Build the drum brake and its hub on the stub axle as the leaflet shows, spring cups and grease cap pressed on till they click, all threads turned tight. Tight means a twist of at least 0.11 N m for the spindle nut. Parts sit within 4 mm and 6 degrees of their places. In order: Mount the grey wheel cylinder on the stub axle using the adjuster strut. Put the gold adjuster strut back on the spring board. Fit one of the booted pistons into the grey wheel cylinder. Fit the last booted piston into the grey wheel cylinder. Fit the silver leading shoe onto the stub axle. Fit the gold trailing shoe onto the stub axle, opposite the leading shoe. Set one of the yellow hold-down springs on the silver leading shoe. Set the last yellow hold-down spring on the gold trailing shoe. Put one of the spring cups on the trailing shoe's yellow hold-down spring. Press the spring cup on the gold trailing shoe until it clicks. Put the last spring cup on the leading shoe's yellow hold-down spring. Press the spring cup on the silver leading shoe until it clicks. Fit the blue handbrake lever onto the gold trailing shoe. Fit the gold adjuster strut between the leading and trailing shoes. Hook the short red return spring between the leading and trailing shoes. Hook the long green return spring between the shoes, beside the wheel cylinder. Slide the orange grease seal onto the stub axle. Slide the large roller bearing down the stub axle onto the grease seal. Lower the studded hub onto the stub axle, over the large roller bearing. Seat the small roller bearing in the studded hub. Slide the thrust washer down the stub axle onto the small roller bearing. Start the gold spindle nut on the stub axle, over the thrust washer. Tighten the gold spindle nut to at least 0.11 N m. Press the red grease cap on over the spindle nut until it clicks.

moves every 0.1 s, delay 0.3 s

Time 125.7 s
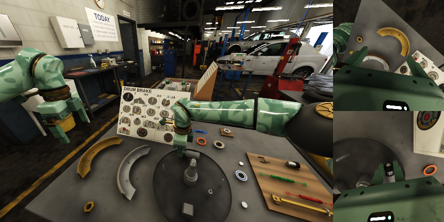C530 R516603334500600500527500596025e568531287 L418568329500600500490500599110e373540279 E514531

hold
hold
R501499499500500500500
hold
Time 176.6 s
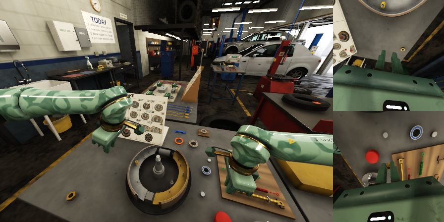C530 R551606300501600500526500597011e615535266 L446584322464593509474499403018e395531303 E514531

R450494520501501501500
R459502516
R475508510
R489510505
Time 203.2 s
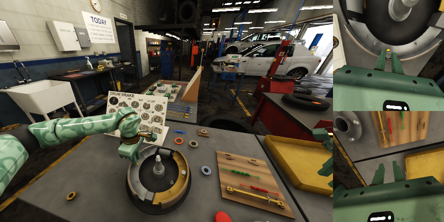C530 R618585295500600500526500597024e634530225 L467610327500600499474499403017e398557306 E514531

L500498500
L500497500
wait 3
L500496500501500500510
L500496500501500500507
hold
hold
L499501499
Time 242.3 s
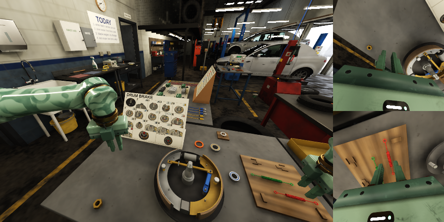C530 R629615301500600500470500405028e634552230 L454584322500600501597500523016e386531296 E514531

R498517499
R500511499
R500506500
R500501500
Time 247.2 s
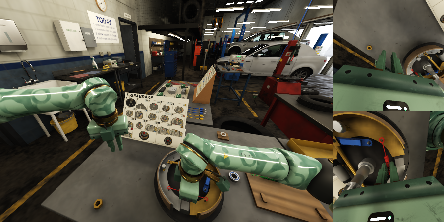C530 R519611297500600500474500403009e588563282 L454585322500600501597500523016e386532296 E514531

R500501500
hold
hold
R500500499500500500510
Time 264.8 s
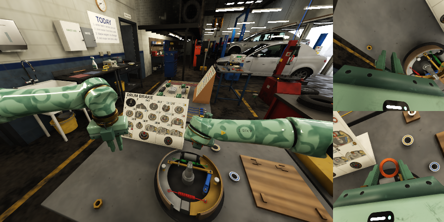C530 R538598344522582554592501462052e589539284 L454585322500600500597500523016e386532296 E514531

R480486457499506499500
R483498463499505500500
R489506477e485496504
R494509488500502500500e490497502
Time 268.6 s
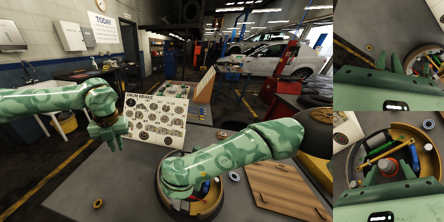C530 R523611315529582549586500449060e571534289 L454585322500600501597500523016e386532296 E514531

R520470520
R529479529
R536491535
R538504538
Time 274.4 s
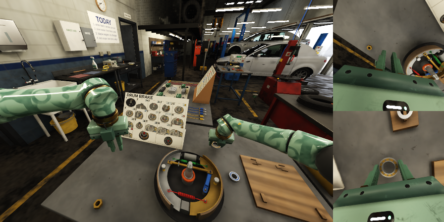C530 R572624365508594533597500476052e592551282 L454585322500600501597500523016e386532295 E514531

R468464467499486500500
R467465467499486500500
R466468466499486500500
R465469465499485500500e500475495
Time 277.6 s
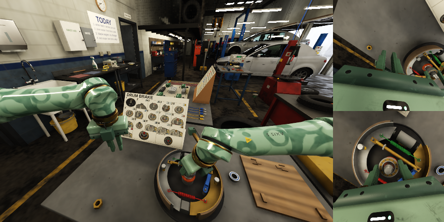C530 R522604315484594529587500549052e597532279 L454585322500600501597500523016e386531296 E514531

hold
hold
R500501499500500500510
R500501499500500500507
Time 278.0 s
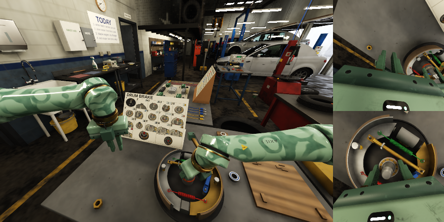C530 R522609315484594530587500549052e597536280 L454585322500600501597500523016e386532296 E514531

hold
hold
hold
hold
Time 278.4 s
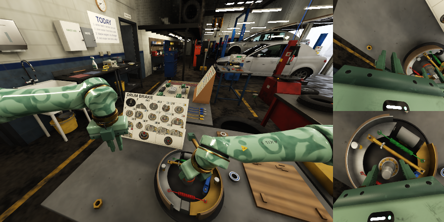C530 R522609315484594530587500549059e597536280 L454585322500600501597500523016e386531296 E514531

R500493500
R500484499
R502472498500502500500e502479495
R505462497500505500500
R511458494500511500500
R518461491500518500500
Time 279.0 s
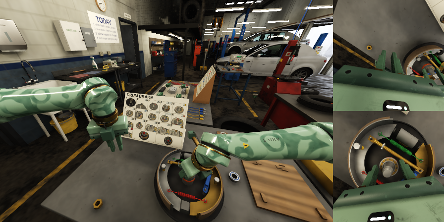C530 R522606315484594530587500549059e597534279 L454585322500600501597500523016e386531295 E514531

R526474486500527500500
R532488482499534500500
R537500479500538500500
R539507478500540500500
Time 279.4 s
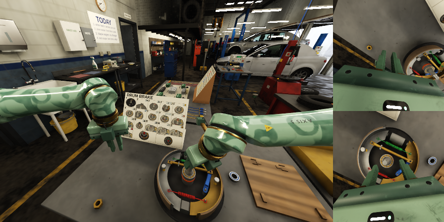C530 R527589313488594533594500533059e600523274 L454585322500600501597500523016e386532296 E514531

R540510477500541500500
R540511477499540499500
R539512476499540499500e512503490
R539512475500541499500
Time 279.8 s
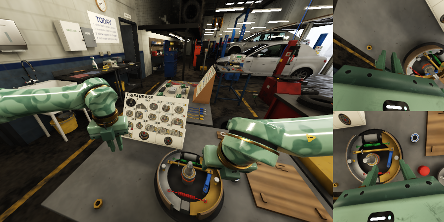C530 R542588304506594534598501479059e607520269 L454585322500600501597500523016e386532296 E514531

R539511474500541499500
R539511473499542499500
R538511474500541500500
R537512474500541500500
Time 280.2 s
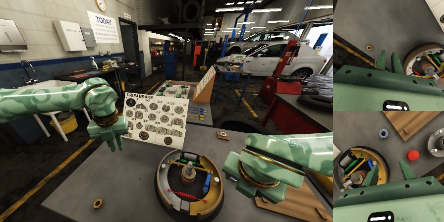C530 R559592294524594524568501427059e613522263 L454585322500600501597500523016e386532296 E514531

R536512474499541499500
R536511474499541499500
R536511474499540499500
R535511473500540499500
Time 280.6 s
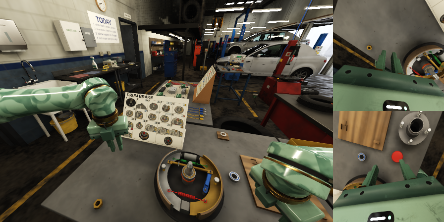C530 R576597282533594505512501401059e623528254 L454585322500600501597500523016e386532296 E514531

R534511474500540499500e517513458
R534512475499541500500e514514456
R531512477499538500500e510514459
R526512479500532499500e506511465
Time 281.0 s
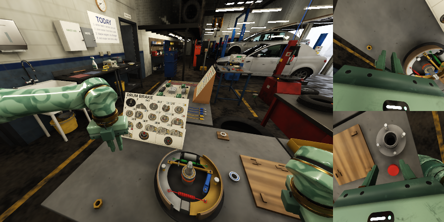C530 R591602271530594485453500412059e632536239 L454585322500600501597500523016e386532296 E514531

R519510485500523499500e503509474
R511508492500513499500e502505486
R505504497500506499500e500501496
Re500501499
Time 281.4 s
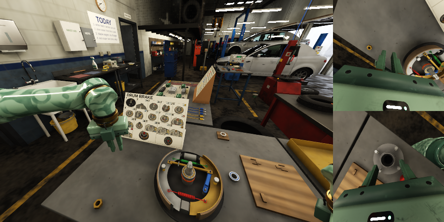C530 R604607261516594471413500451059e636541220 L454585322500600501597500523016e386532296 E514531

hold
hold
E498500
E483500
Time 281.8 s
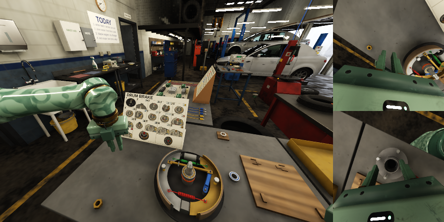C530 R607610259513594469407500463059e637543217 L454585322500600501597500523016e386532296 E514531

E461500
E444500
E447500
hold
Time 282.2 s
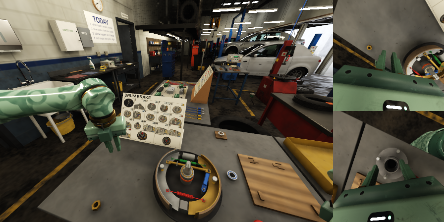C530 R606610263514594469409500459059e637543222 L451585320500600501596500526016e384532291 E512531

hold
hold
hold
hold
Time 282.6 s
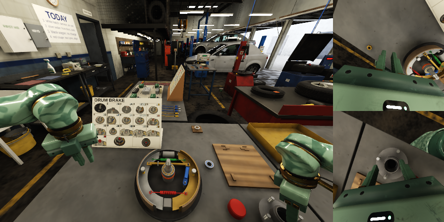C530 R597610284520594473419500442059e635543249 L433585308500600501589500545016e373532267 E501531

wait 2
R500496499500500500515
R500493499
R500492500
R500492500
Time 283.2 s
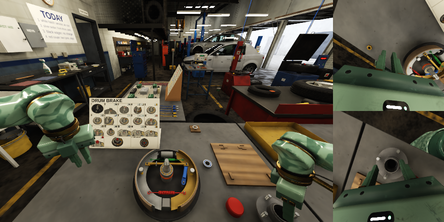C530 R596609285520594473419500441059e635543251 L433585308500600501589500546016e373532265 E500531

hold
hold
hold
hold
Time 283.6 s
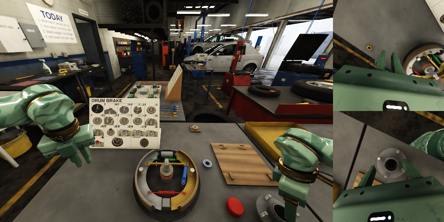C530 R596606285520594473419500441074e635542250 L433585308500600501589500546016e373532265 E500531

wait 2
R497512499
R495523498499501500500
R496525498
R498522499
R500517499
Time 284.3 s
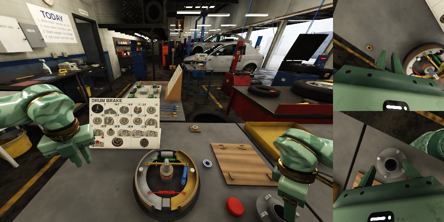C530 R596609285520594473419500441074e635543251 L433585308500600501589500546016e373532266 E500531

R500512499
R500506499
R500501500
hold
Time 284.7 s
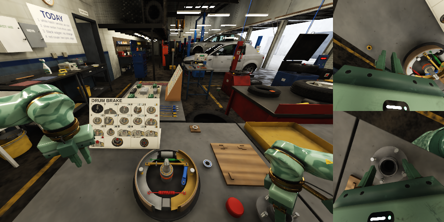C530 R595618284520594471419500442074e634545254 L433585308500600501589500546016e373532265 E500531

R500500500500500501475
hold
R500500499500500500500
hold
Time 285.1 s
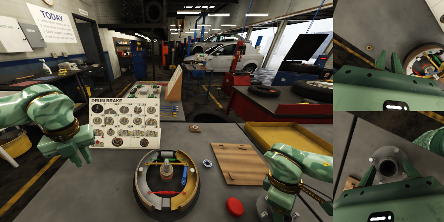C530 R595620284520594472419500442074e634546254 L433585308500600501589500546016e373532265 E500531

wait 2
R500495499
R500490499
R499485500
R498484500
R498485501
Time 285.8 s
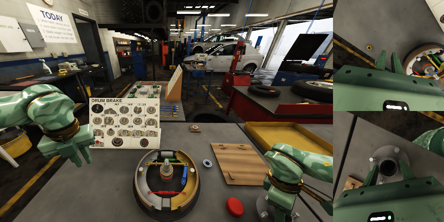C530 R595620284520594472419499442057e634546253 L433585308500600500589500546016e373532265 E500531

hold
hold
hold
hold
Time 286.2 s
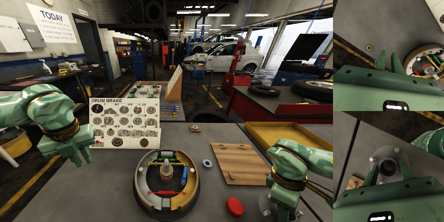C530 R595615284520594472419499442057e635545252 L433585308500600501589500546016e373532265 E500531

hold
hold
R498497499
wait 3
R497490501500499500500
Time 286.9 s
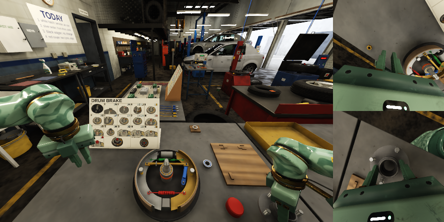C530 R595615284520594472419499442057e634545252 L432585308500600501589500546016e373532265 E500531

R494484502500497500500
R484478505500493499500
R474474509500488499500e489485527
R465473512500483500500e482483536
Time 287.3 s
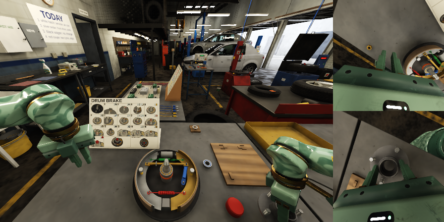C530 R594613285520594472420499441057e634544253 L432585308500600501589500546016e373532265 E500531

R460474514500481500500e477482540
R458475514500480500500e471482542
R458476514500480500500e469481539
R457477514500480500500e467481536
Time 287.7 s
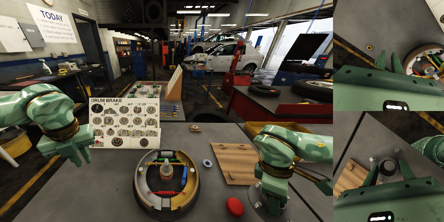C530 R582603289526594477434499425057e630539263 L433585307500600500589500546016e373531265 E500531

R456476515500479501500e463480533
R457476515500479500500e462481529
R458476515501480500500e460482525
R457477515501480500500e459480521
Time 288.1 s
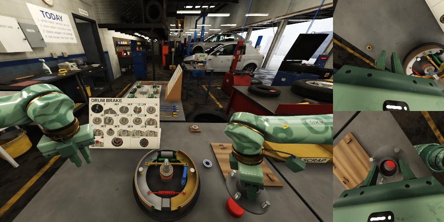C530 R564594295531594485460499408057e616532280 L433585308500600500589500546016e373531265 E500531

R457477515500480500500e460480517
R456476515500479500500e458478513
R456476514500479501500e459479509
R456476515501479501500e460481506
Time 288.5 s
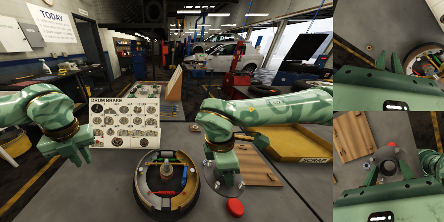C530 R545585302534594496490499400057e598524292 L433584307500600500589500546016e373531265 E500531

R457476515501480500500e460481503
R456478515501480500500e461483501
R456481515501479501500e463488500
R458490514501480501500e464493500
